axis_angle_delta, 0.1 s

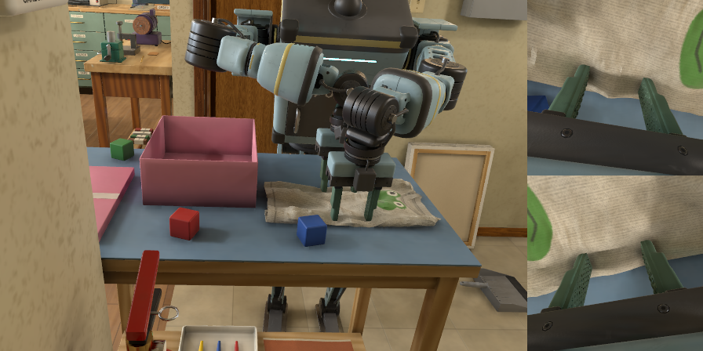R 504 -29 20, 9 0 -100, 9 -100 0, 55. L 619 -20 20, -8 0 -100, -8 100 1, 55. Base. Camera 1342 -193 434, -90 0 -43, -3 100 5

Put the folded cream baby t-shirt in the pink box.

right position: 0.0 0.0 -0.2
left position: 0.0 0.0 -0.2
base: 0.0 0.0 0.0
